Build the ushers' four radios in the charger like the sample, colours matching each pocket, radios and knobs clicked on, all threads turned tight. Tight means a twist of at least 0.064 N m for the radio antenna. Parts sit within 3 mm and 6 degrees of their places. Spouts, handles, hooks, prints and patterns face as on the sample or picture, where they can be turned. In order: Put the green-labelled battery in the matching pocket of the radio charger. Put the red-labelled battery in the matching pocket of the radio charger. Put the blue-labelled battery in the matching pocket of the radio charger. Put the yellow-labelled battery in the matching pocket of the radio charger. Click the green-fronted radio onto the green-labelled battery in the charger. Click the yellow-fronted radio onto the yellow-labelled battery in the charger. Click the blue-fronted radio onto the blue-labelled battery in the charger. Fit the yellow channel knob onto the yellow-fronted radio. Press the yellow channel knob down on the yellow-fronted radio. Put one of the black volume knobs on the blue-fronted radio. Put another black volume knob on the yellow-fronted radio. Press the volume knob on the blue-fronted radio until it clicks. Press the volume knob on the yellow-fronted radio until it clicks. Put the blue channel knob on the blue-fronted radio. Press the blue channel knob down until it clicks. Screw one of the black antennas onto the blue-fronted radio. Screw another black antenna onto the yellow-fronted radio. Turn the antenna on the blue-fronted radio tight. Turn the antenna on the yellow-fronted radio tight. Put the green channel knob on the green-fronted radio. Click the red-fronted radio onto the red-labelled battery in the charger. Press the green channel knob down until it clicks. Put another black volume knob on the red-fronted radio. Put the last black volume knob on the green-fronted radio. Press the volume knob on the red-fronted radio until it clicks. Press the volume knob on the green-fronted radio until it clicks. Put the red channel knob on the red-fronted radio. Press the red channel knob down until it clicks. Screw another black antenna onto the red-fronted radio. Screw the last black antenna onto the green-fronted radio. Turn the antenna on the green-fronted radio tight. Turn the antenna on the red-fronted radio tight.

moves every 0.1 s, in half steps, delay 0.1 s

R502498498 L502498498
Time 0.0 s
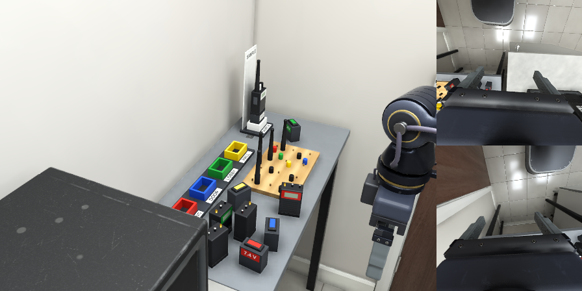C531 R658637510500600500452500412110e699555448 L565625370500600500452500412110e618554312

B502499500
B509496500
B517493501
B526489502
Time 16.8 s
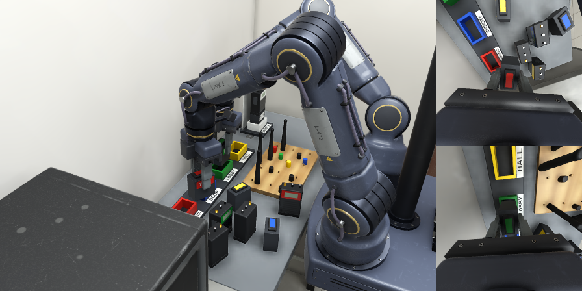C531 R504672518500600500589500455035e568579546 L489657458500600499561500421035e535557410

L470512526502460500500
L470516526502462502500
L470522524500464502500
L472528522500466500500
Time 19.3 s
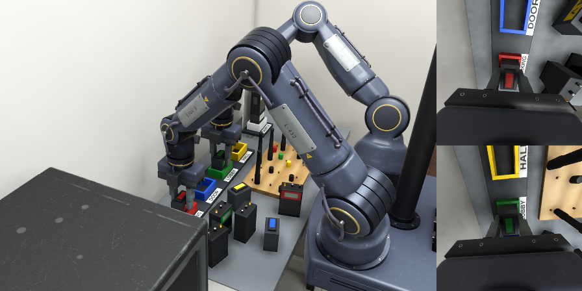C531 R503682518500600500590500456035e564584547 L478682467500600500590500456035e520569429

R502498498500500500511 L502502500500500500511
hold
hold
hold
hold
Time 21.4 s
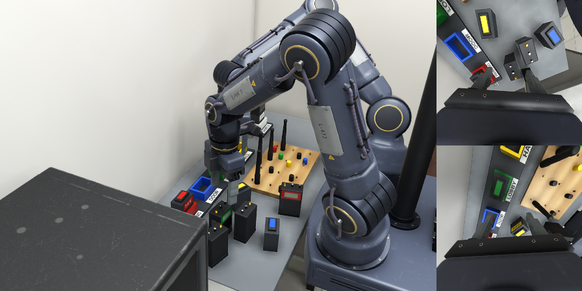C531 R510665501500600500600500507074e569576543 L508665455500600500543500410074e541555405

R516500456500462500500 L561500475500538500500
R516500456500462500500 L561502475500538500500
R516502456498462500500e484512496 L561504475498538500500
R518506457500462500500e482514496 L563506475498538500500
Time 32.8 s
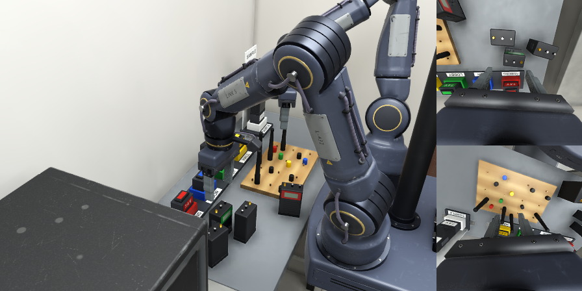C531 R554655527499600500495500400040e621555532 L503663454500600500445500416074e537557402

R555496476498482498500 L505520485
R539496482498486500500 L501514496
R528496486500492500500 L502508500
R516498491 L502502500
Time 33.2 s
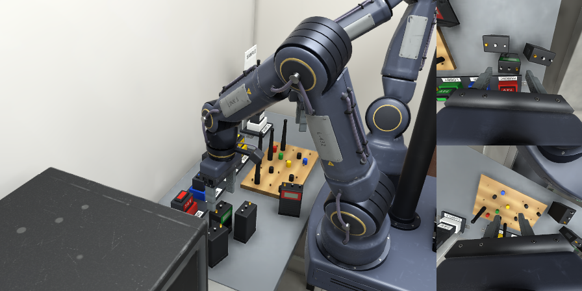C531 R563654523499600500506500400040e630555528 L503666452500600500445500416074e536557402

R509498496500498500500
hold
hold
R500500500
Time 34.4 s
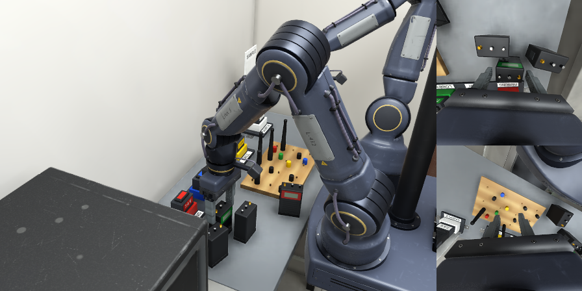C531 R564654522500600500507500400040e631555527 L503678452500600500444500417074e529560408

L502510498
L502504498
hold
hold
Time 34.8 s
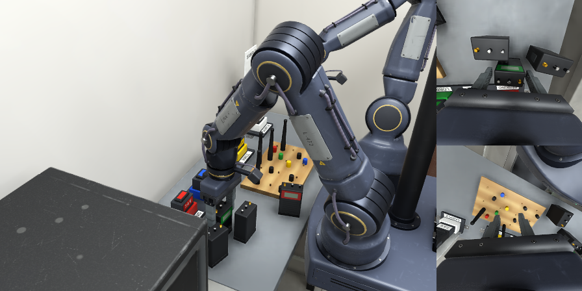C531 R564654522499600500507500400040e631555527 L503680452500600500444500417074e529561408

L500498500500500500460
L500498500500500500460
L502498500500500500460
hold
L502498498500500500460
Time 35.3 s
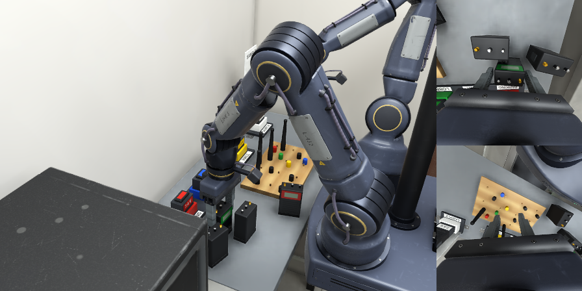C531 R564654522500600500507500400040e631555527 L503679452500600500444500417059e528561408

L502500498500500500490
L500492498500500500490
L500480498500500500490
L501462513
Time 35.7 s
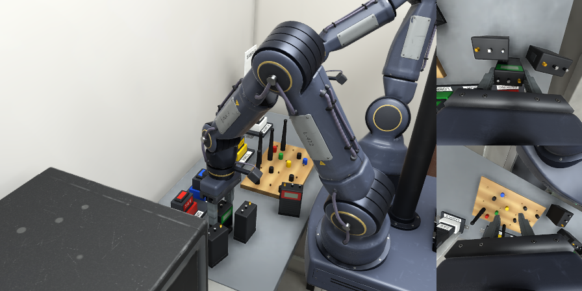C531 R564654522500600500507500400040e631555527 L503678452500600500445500417059e530560407

L503446531500498502500
L503438558
L503442579500496500500
L503450595500494498500
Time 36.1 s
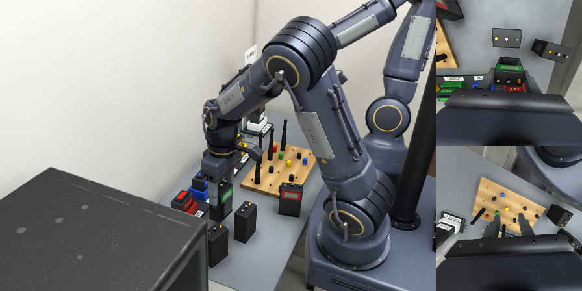C531 R564654522500600500507500400040e631555527 L503666464500600500446500416059e532559410

L504454601500494500500
L504460601500494500500
L504462601502494500500
L505466604502494500500
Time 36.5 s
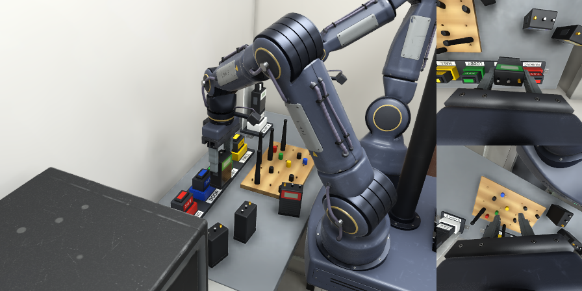C531 R564654522499600500507500400040e631555527 L503657486500600500450500413059e529561423

L504470601502494500500e485524568
L502474599500494500500e486528571
L503480595
L504494583502496502500
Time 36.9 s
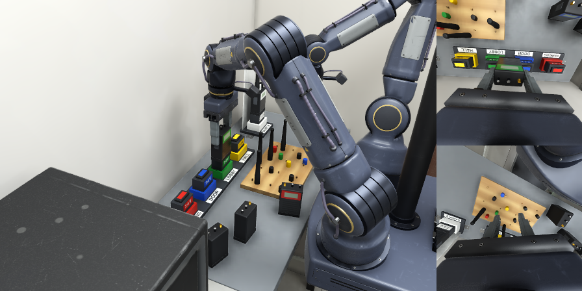C531 R564654522499600500507500400040e631555527 L504652509501600499454499411059e527567439

L502508562502496502500
L501516539
L500520516
L500514502
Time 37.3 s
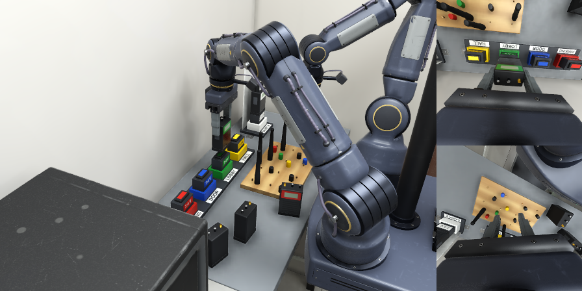C531 R564654523499600500507500400040e631555527 L504655519500600499455499411059e526572448

L501508496
hold
hold
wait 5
L501506496
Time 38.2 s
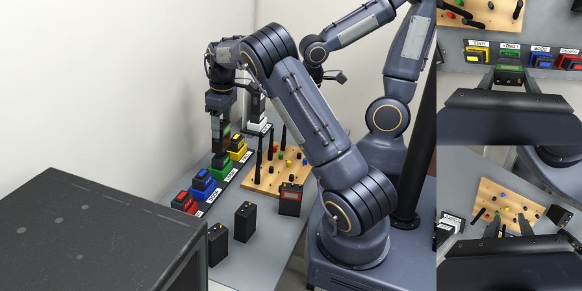C531 R564654523499600500507500400040e631555527 L504656518500600500455499411059e526572448

L499514496500498500500
L499514496
L501510496
L502508498
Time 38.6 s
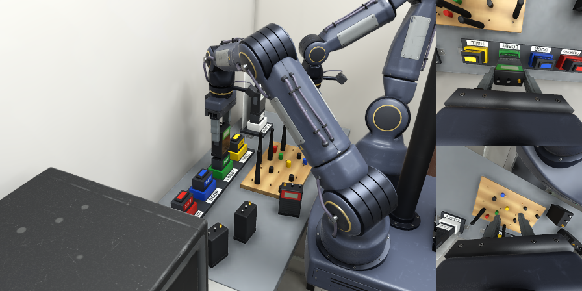C531 R564654523499600500507500400040e631555527 L503659518500600499456499410059e525573448

L502506498
L500506498
L500506498
L500504498
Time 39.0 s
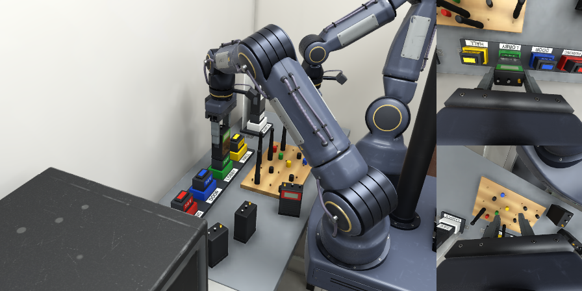C531 R564654523499600500507500400040e631555527 L503661518500600500456499410059e525573449

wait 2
L500516498
L501528496
L501534496
L500538498
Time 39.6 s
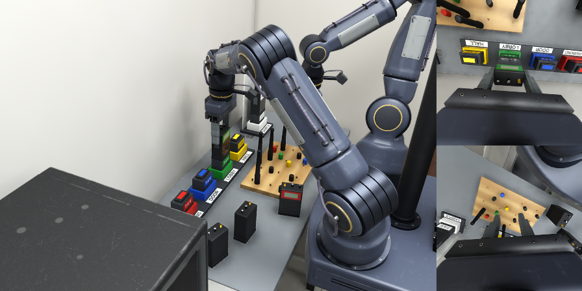C531 R564654522499600500507500400040e631554527 L503661518500600500456500410059e525573449

L500538498
hold
hold
L500518498
L500504498500500500511
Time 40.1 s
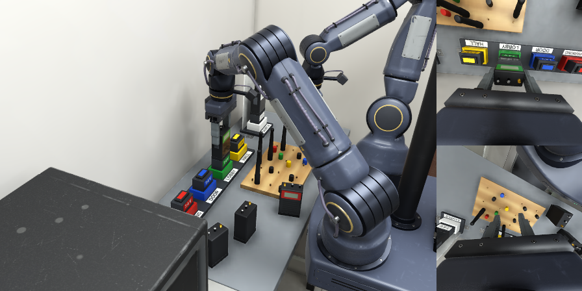C531 R564654522499600500507500400040e631555527 L503661518500600500456500410059e525573449

L502500498
L502498498
R503498497
hold
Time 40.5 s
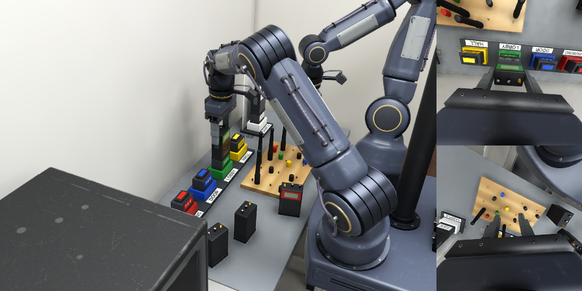C531 R564654523499600500507500400040e631555527 L503661518500600500456500410070e525573449

hold
R502498498
R506500508 L500486498
R512500519 L500470498
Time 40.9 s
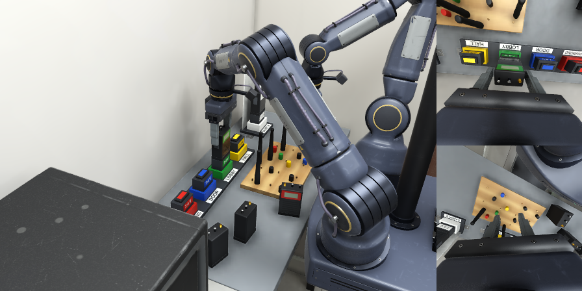C531 R564654523499600500507500400040e632555527 L504661518500600500456500410070e525573448

R518500529 L501448496
R521498535 L502434490500498500480
R518498529 L500444463500486500500
R511500517 L497466432500472500500
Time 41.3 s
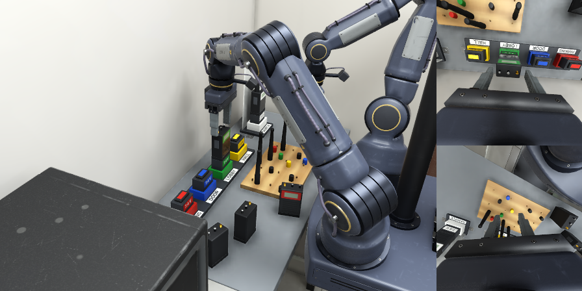C531 R568654530499600500507500400040e636555525 L503649517500600500458500409070e528568443

R505500507500500498500 L495486415500464500500
L496496411500462500500
L498504411500464498500
L497508413500464500500
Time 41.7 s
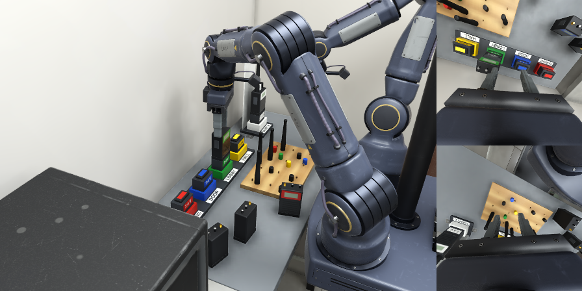C531 R569654531500600500507500400040e635555525 L503647499500600500483500401050e532561429

L497508415498464500500
L497510415498464500500
L496512411500464500500
L497512415500466500500
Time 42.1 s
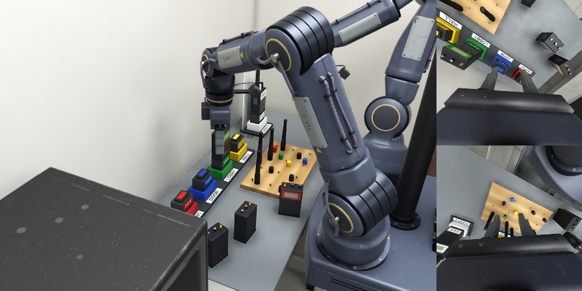C531 R569654531500600500507500400040e635555525 L502649480500600500511500401050e537557416

L497514413500464500500
L497514415500464500500
L497514415500464500500
L497516413498464500500
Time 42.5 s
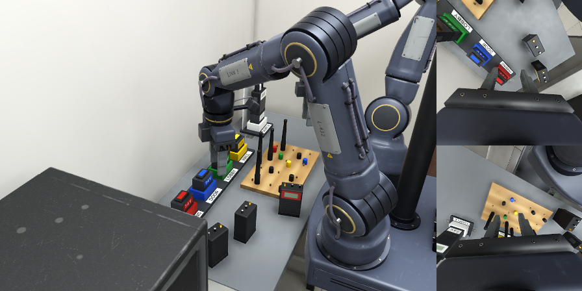C531 R569654531500600500507500400040e635555525 L501653462500600501537501407050e542555405

L497520413498464500500
L496522417500466500500
L496524419500466500500
L498526426500470500500
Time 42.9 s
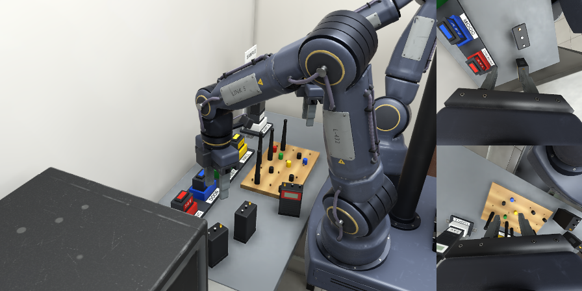C531 R569654531500600500507500400040e635555525 L500657443500600500561500420050e547554397

L499528442500476500500
L499530459498482500500
L501528478498490502500
L502522492
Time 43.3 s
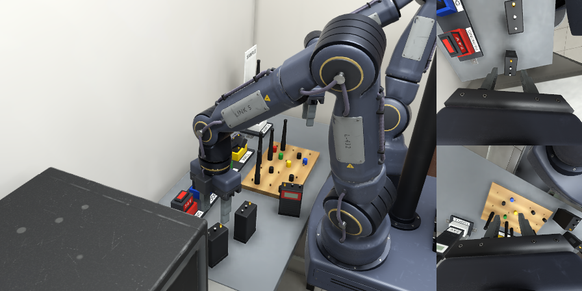C531 R569654531500600500507500400040e635555525 L500664432500600500573500432050e547555396

L500512498
hold
L502500498
L502500500
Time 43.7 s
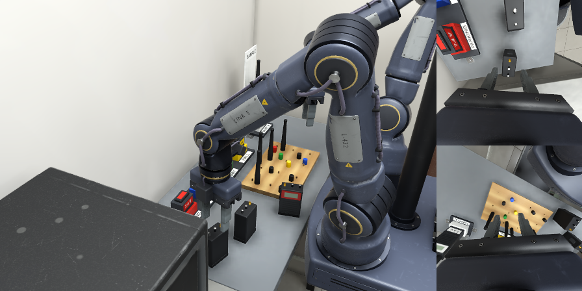C531 R569654531500600500507500400040e635555525 L500666431500600500573500432050e546555396

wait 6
L502500500
hold
hold
hold
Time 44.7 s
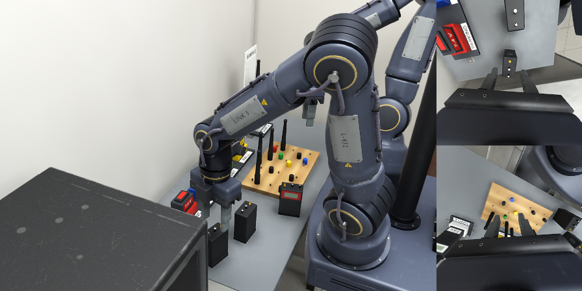C531 R569654531500600500507500400040e635555525 L500667432500600500573500432050e546555397

L502508498
L502520498
L502532498
L502542500
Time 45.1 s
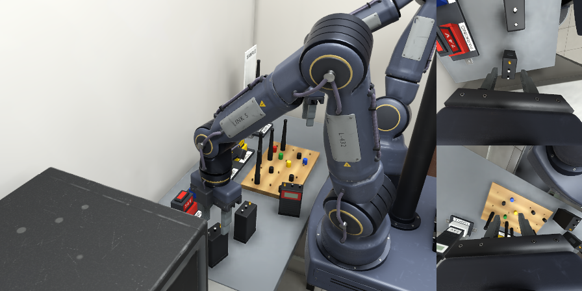C531 R569654531500600500507500400040e635555525 L500671432500600500573500432050e543555399

L500540500
L500532498
L502522498
R502498498 L502514500
